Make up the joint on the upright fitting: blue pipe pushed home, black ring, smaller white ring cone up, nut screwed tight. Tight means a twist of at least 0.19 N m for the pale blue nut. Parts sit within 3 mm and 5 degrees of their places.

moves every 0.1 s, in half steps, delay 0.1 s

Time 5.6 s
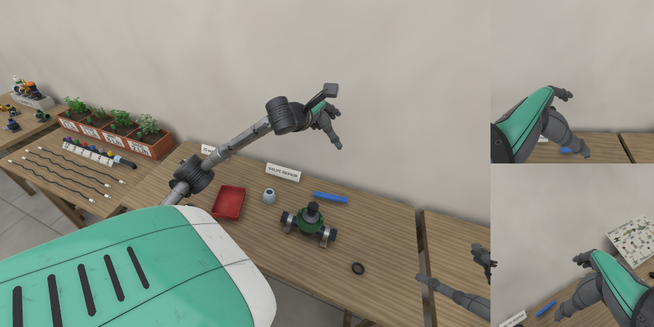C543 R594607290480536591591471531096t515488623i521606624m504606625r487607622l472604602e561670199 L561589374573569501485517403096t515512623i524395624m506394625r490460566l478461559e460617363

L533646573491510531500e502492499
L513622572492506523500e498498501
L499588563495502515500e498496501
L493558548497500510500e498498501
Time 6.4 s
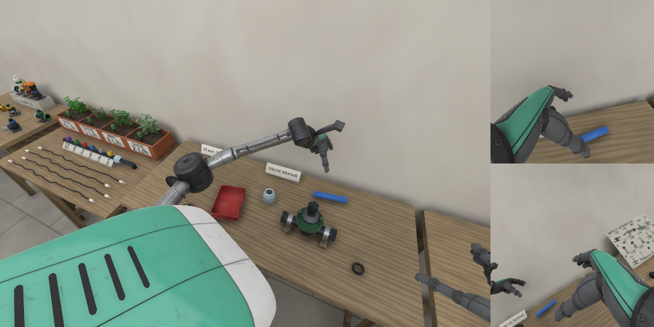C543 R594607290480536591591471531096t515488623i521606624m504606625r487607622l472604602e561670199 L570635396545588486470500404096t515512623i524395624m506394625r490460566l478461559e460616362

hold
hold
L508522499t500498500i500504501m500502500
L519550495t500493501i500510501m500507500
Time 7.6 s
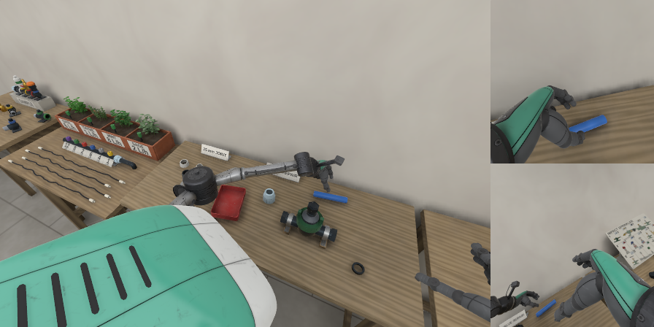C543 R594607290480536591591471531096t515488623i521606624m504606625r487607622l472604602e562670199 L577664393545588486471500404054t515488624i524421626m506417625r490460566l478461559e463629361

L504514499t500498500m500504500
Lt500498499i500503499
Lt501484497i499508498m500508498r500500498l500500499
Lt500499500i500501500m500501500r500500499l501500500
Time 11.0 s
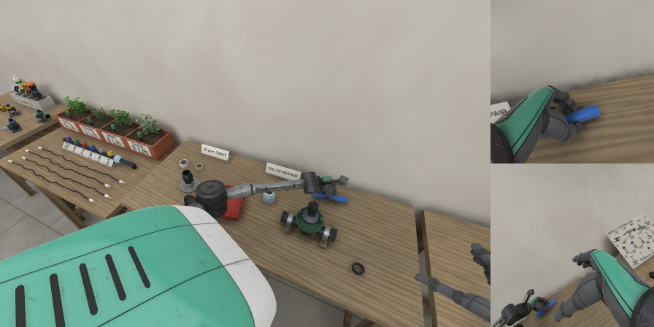C543 R594607290480536591591471531096t515488623i521606624m504606625r487607622l472604602e561670199 L584684391545588487472500404018t516469624i524436625m506436625r490460563l479461557e471637354

Lr500500497l500500498
L500498500r500500497l500500498
L500490500t501487496l500500498
L496480501501500502500r500499497l500499498
L480466510504502509500
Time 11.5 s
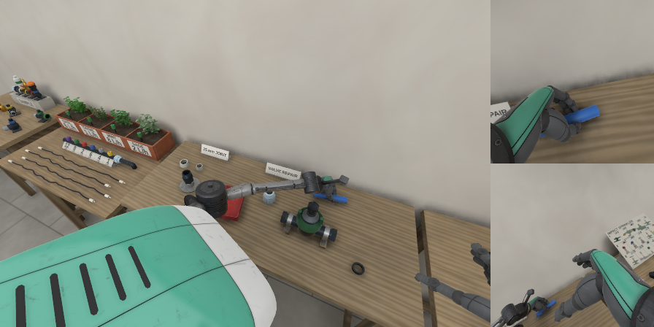C543 R594607290480536591591471531096t515488623i521606624m504606625r487607622l472604602e561671199 L584683391545588487472500404019t515470624i524436625m506436625r491460559l479461554e471637354

L459458520507502517500e478468521
L431460527511504524500t501485496r499499499l500499499e460464535
L408468529513504529500e442468540
L398476529512506532500t501483495i499508498m500509497r499499499l500499499
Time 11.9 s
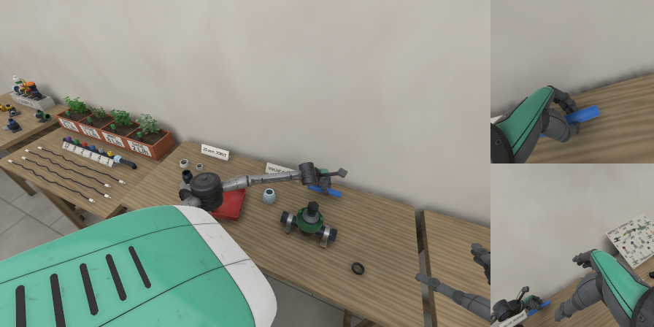C543 R594607290480536591591471531096t515488623i521606624m504606625r487607622l472604602e561670199 L575675395535593491470502405019t515470624i524436625m506436625r490459557l479459552e466631359

L394480526513506534500t501482494i499509497m500510496r500498499
L394484524515506533500t502481494
L393486522515506533500e437476525
L393486522513504534500e434474519
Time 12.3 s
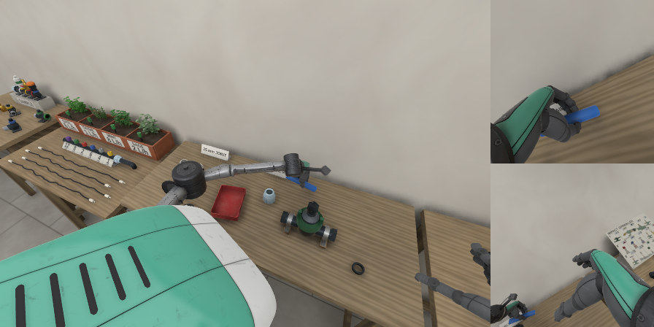C543 R594607290480536591591471531096t515488623i521606624m504606625r487607622l472604602e561671199 L552671401512599500466505406018t515470624i524437625m506436625r490457556l478458551e452627366

L392488520513504534500e439476515
L393488518513506534500e438480511
L393488518513506534500e435482508
L391488517513504534500e436484506
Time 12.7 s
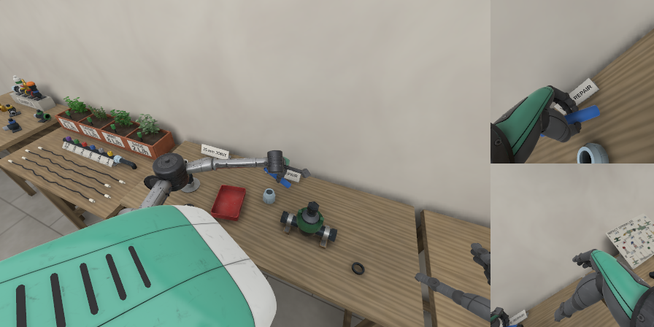C543 R594607290480536591591471531096t515488623i521606624m504606625r487607622l472604602e561670199 L528669406489599511461506408018t515470624i524437625m506436625r490457556l478458551e438622370

L391488517515504533500e434484502
L392486516515504533500
L391486512513504534500
L390486510513504534500
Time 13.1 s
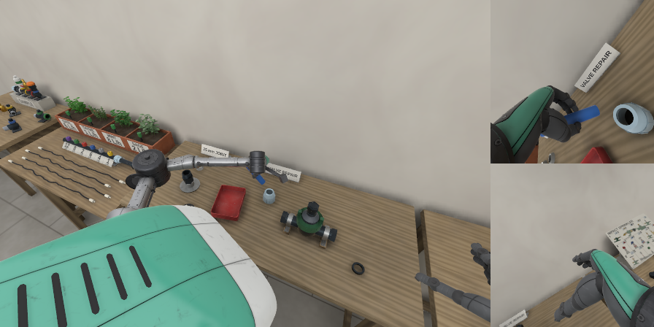C543 R594607290480536591591471531096t515488623i521606624m504606625r487607622l472604602e562670199 L504665410467592522457506410018t516470624i524437625m506436625r490457556l478458551e424618370

L392484510513506534500
L391482508512506532500e429490483
L393480505514504531500e432490479
L396476504514504531500
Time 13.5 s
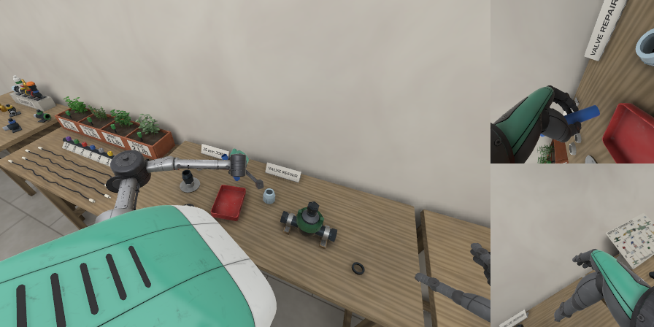C543 R594607290480536591591471531096t515488623i521606624m504606625r487607622l472604602e561670199 L480662412448579532452504413018t516470624i524437625m506436625r490457556l478458551e408617368

L402476502512504532500
L413474497511502528500
L423474495511502524500
L431474494510502520500
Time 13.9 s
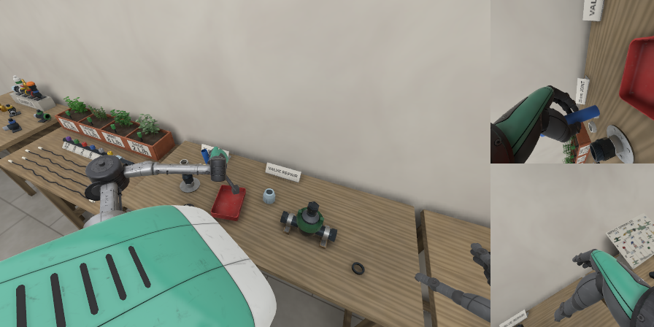C543 R594607290480536591591471531096t515488623i521606624m504606625r487607622l472604602e562671199 L458656413433562541448501414018t516470624i524437625m506436625r490457556l478458551e393617362

L437474492507502517500t501487496i499506499m500507497
L445474491504502511500
L452476493502500506500
L457484500t500487496
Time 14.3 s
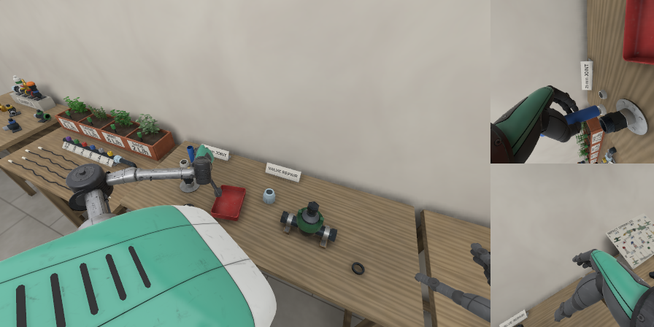C543 R594607290480536591591471531096t515488623i521606624m504606625r487607622l472604602e562671199 L444650411428552546446500416019t516470624i524436625m506436625r490457556l478458551e382619355

L458494508
L463502510
L473506508
L487504505
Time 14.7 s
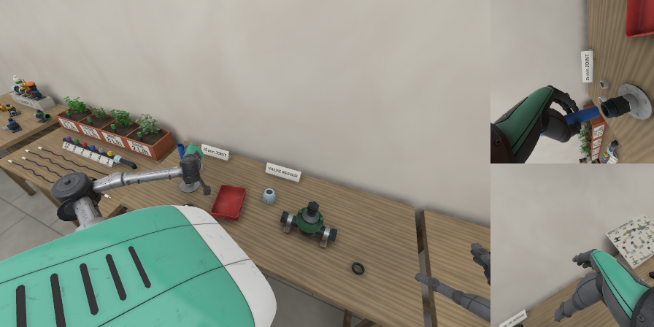C543 R594607290480536591591471531096t515488623i521606624m504606625r487607622l472604602e562671199 L436648412427551546447500415019t516470624i524436625m506436625r490457556l478458551e375622349

L496502501
hold
hold
hold
L501506497
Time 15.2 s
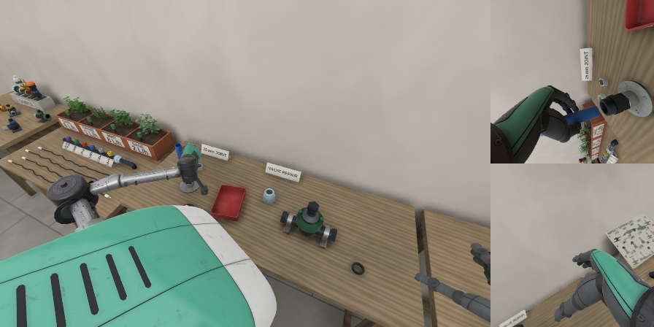C543 R594607290480536591591471531096t515488623i521606624m504606625r487607622l472604602e562671199 L433649413427551546447500415019t516470624i524436625m506436625r490457556l478458551e374622347

L502514495501500497500
L501518497500500496500
L500518500
L500518500
